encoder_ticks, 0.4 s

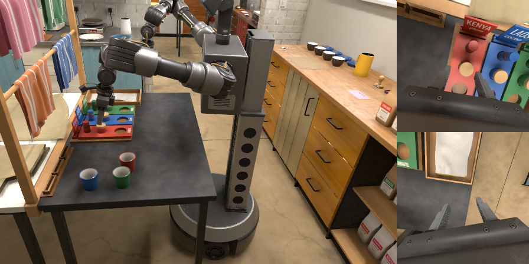R joints 129 40 -114 129 -72 18 -33, 441 -263 167, 10 1 -99, 49 -87 4, 61. L joints 114 26 -115 105 -69 3 -3, 567 207 98, 24 3 -97, 15 -99 0, 56. Torso joints 625. Base. Camera 171 1295 722, -3 -85 -52, -100 0 5
3514,2502,749,3513,1227,2256,1674,61,3342,2342,734,3248,1260,2079,2010,56,625,0,0,2048

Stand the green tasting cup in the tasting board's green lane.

3515,2503,749,3513,1227,2255,1673,61,3371,2464,729,3344,1221,2079,2063,63,625,0,0,2048
